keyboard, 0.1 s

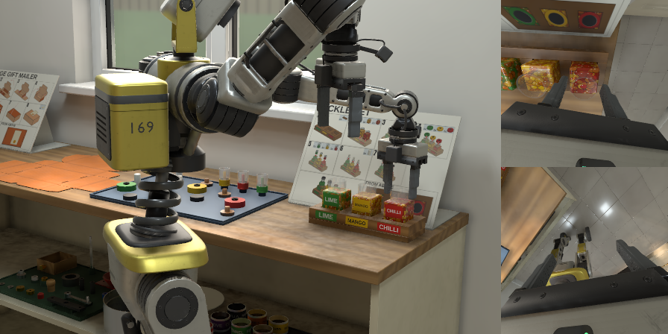R 166 247 1421, 0 100 0, 37 0 -93, 110. L 361 468 1777, 0 100 0, 70 0 -71, 60. Base. Camera 1427, 0 23 97, 100 -1 0

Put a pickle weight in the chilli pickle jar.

L> a4 r9 w1
